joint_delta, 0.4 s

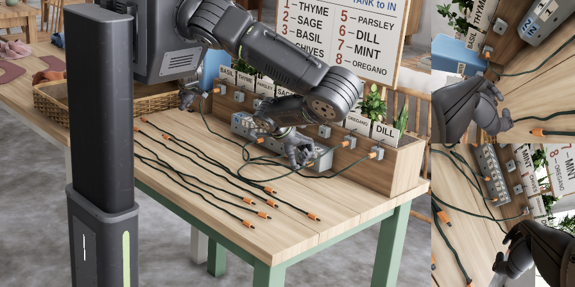R joints 47 64 -102 129 -4 -76 73, 360 -264 112, 7 -40 -92, 98 20 -1, 9, tips 15 24 91, 15 55 91, 5 36 62, -8 34 56, -18 34 49. L joints 89 37 -147 116 35 -81 123, 393 297 106, -19 37 -91, -90 -44 1, 8, tips 15 -25 90, 15 -55 92, 6 -37 62, -8 -34 55, -18 -33 50. Torso joints 892. Base. Camera -832 -1236 826, 61 68 -39, 75 -65 4

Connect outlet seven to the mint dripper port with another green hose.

R486490507498498465532501t500500500i500500500m500500500l500500500 L502543502491513501512500t500500500i500500500m500500500r500500499l500500500
